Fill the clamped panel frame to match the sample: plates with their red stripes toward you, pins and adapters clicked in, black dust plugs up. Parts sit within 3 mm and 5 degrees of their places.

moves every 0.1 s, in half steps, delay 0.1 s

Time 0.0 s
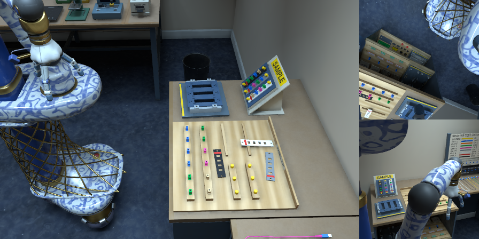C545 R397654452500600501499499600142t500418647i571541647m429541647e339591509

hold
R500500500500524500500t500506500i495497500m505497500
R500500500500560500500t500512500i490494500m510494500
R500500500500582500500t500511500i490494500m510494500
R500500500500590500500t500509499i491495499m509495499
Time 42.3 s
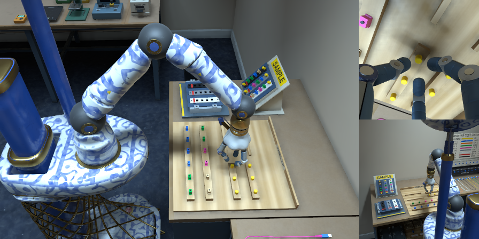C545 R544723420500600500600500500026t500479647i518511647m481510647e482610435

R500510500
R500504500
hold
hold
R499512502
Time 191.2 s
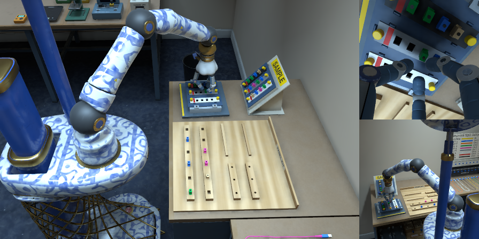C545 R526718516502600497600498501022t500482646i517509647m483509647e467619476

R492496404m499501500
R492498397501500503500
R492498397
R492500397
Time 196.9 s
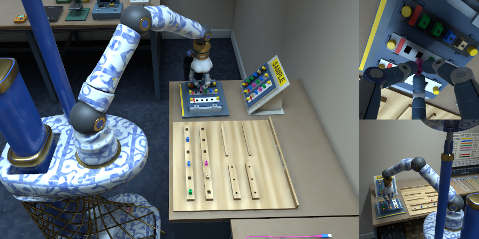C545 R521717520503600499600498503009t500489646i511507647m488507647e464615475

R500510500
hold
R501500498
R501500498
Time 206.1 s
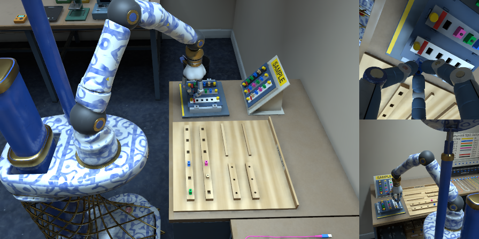C545 R513713506502600500600498502009t500489646i511506647m487506647e457604464

R513508566501498496500
R510516550
R506522532
R503522516
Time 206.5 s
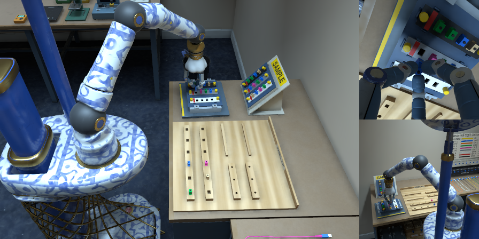C545 R515715519503600499600497503009t500489646i511506647m487506647e460611473

R501518504
hold
R501502498
hold
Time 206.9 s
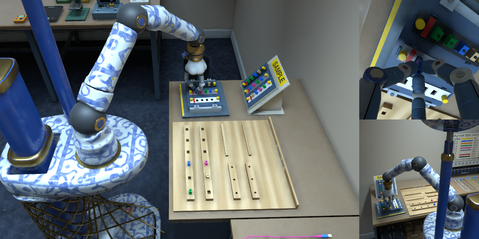C545 R515719520503600500600497503009t500489646i511506647m487506647e461613475

hold
R502500501498488506500
R503502499497478509500
R503504499497484508500
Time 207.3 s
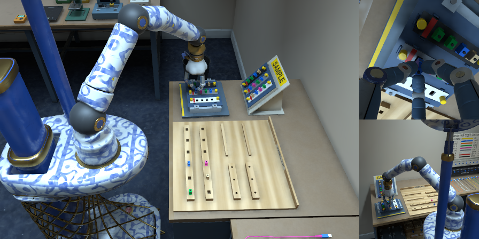C545 R516719520501600499600499509009t500489646i511506647m487506647e462614475

hold
R498504499
R500504500
R500504500
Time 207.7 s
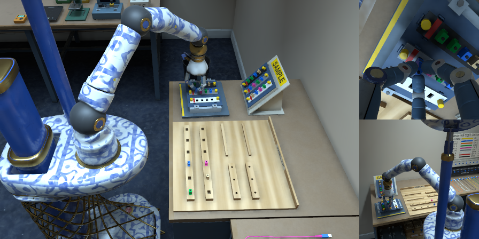C545 R516720520499600498599502514009t500489646i511506647m487506647e464616475

R500506500
hold
hold
hold
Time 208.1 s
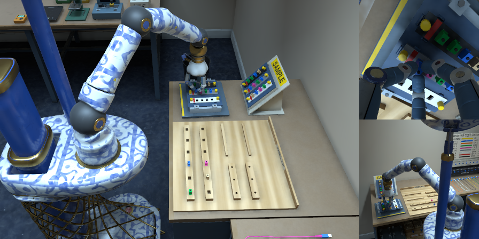C545 R516721520499600498599502514009t500489646i511506647m487506647e464616475

R501504498t500508496i488494494m514495493
R501508498t500513493i482490489m520491488
R500510500
R500510500i482491489m521491488
R500512500
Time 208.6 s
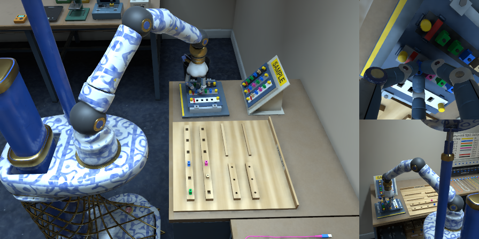C545 R516722520499600498599502514008t500490646i510506647m487507647e465616475

R500514500
R500516500m520491488
R500518500
hold
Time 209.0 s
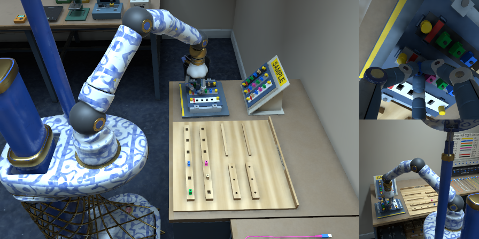C545 R516723520499600499599501514007t500491645i510505646m488507647e465617476

Ri482490489m519490489
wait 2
R500504500t500511494m518491489
R501494498t500510495i483491490m517491490
R501492498
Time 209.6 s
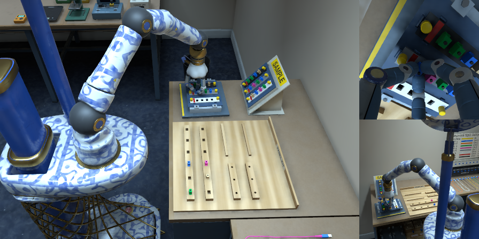C545 R516723520499600499599501514007t500491645i510505646m487506646e465617476

hold
R500496500t500510494i484492490m516492491
Rt500510495i485492491m515493492
Rt500500501i503502500m497502500
Rt500500501i504502500m496502500
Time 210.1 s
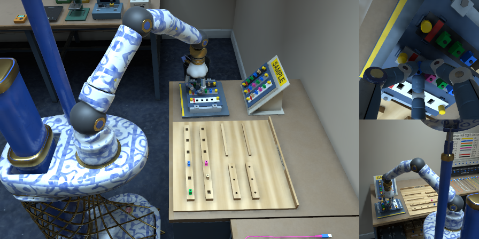C545 R516723520499600498599502514008t500490646i510505647m487506647e465617476

Rt500501500i504502500
Ri504502500m496502500
Ri504502499m496502499
Ri504502500m496503500
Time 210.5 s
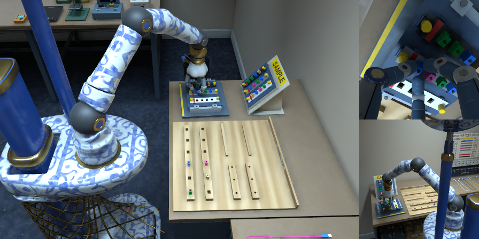C545 R516722520499600498599502514016t500488647i515507647m483508647e465616475

Rt500501499i504503500m496503501
Ri505503501m497502501
Ri505503500
Ri504502500
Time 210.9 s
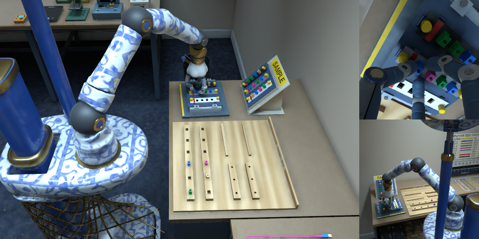C545 R516722520499600498599502514022t500488647i519510647m479511647e465617475

hold
hold
R500496500
R500490500
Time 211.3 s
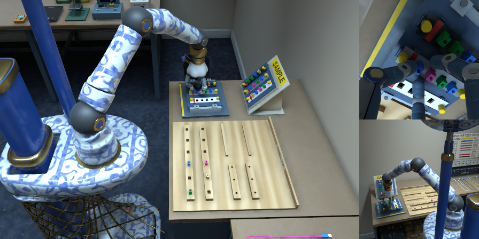C545 R516722520499600498599502514025t500488647i523512647m478511647e465617475

R500484500
R501480498
Ri500501500m499501500
R500496500
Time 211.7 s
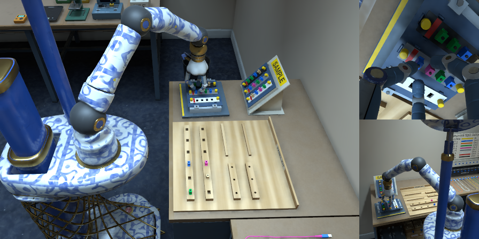C545 R516719520499600499599501514025t500489646i523512647m478511647e464615474

Rm499502500
hold
R499498497t500490500i496498500m504498499
R500492489
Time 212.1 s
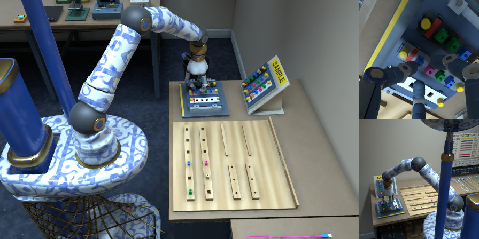C545 R516719520499600498599502514026t500489646i523513647m477513647e464615475

R498486476i496498500m504498500
R496490452500502500500m502499500
R494496428
R492498408500502500500
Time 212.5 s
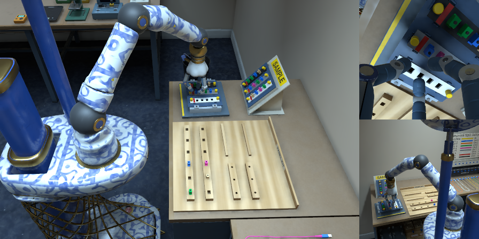C545 R515717512499600499599501513026t500479646i519511647m481511647e463611471

R490498397500504500500
R490500392
R491500393498504499500
R491500393
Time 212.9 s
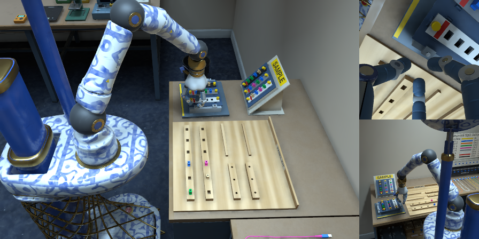C545 R513717486500600499599500510026t500479646i518511647m481511647e459601457

R490498392499504502500
R490498392499504502500
R490500392
R491500393498504499500
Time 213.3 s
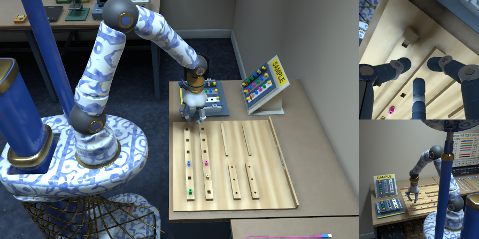C545 R511717466500600500600500508026t500479646i518511647m481511647e457597448

R491498393
R490498392499504502500
R490500392499504502500
R491500393498504499500
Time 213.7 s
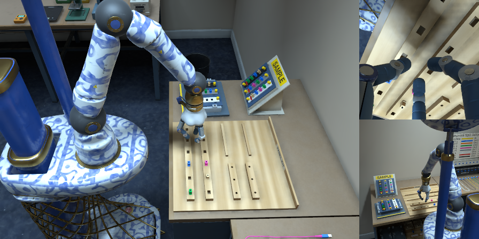C545 R509717442500600500600500505026t500479646i518511647m481511647e455593438

R490500392498504499500
R490500390
R491500393499502502500e507500475
R490504397497504501500
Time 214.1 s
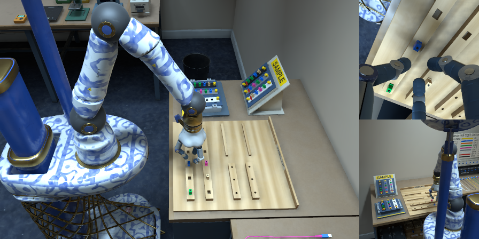C545 R506717415500600501600500503026t500479646i518511647m481511647e455592428

R491510401498504499500
R492518414
R494526432498502499500
R498536459
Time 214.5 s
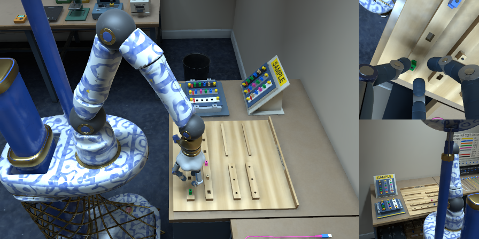C545 R504720398500600501600500501026t500479646i518511647m481511647e458594423

R498540482499502502500
R499534496
R500524500
R500512500499500497500
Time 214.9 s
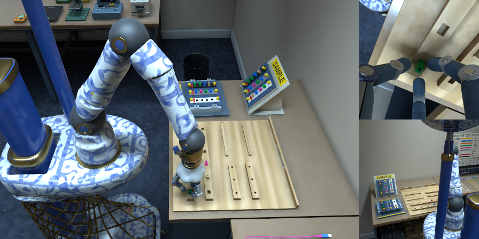C545 R504728394499600500600501500026t500479646i518511647m481511647e467598419

hold
hold
Rt500502500i498499500m502499500
R500500500t500504500i496497500m504498500
Rt500504500i496497500m504498500
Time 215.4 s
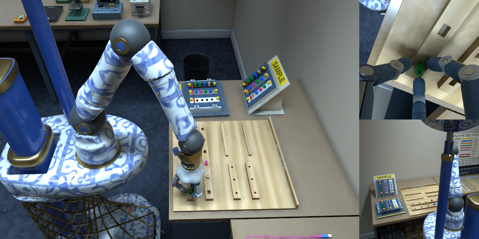C545 R504729394500600500600500500024t500480646i517510647m482510647e467598419

Rt500504500i495497500m504497500
Rt500504500i495498500m504497500
Rt500504500i495498500m504497500
Rt500504500i497499500m503499500
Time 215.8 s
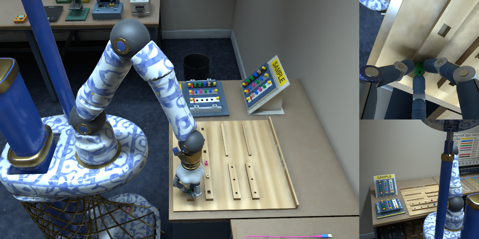C545 R504729394500600500600500500015t500485646i513507647m486508647e467598419

Rt500505500i500500499m501500499
Rt500504500i500500499
Rt500500499i497499499m503499499
Rt500502498i492496497m508496497
